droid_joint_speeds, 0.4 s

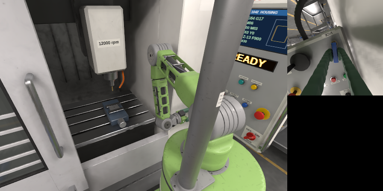R joints 6 71 130 -95 92 35, 373 -352 1013, -1 -100 0, 97 -1 24, 16. Torso joints 104. Camera -162 378 1596, 76 -39 -51, -46 -89 0

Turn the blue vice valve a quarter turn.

[0.00, -0.02, -0.03, -0.01, 0.00, -0.62, 0.94, 0.000]
